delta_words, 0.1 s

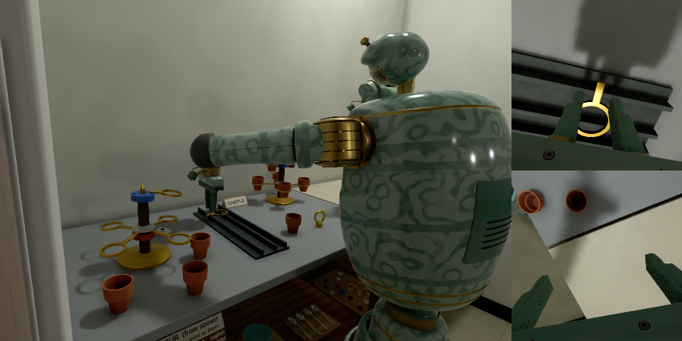R 466 91 1202, 0 100 1, -50 -1 87, 110. L -154 346 1006, 0 100 2, -60 -1 80, 30. Base. Camera 408, 1 20 98, 100 -4 0

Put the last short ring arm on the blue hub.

R right 0 L left 1 down 11 away 1 close 6 B500500500
